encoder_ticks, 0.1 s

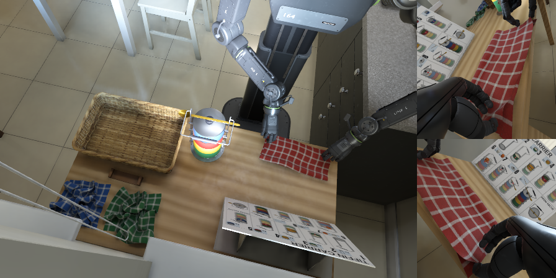R joints -13 11 -52 94 -38 -50 57, 285 11 22, 6 1 -100, 98 21 6, 23, tips 12 21 105, 20 56 105, 6 56 105, -8 34 55, -18 33 50. L joints 36 61 -105 95 -37 -13 94, 312 259 21, -1 1 -100, -73 68 1, 16, tips 13 -29 103, 20 -57 104, 5 -56 104, -8 -34 51, -17 -34 46. Torso joints 859. Base. Camera 842 -171 1069, -42 -5 -91, -22 97 4
1899,2176,1460,3115,1621,1482,2697,23,12,21,105,20,56,105,6,56,105,-8,34,55,-18,33,50,2459,2745,851,3134,1623,1897,3116,16,13,-29,103,20,-57,104,5,-56,104,-8,-34,51,-17,-34,46,859,0,0,2048

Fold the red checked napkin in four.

1891,2185,1459,3169,1639,1446,2668,25,13,21,105,20,57,105,6,58,105,-8,34,55,-18,33,51,2517,2774,800,3189,1680,1880,3075,30,12,-18,104,20,-61,105,5,-61,105,-8,-34,54,-17,-33,48,859,0,0,2048
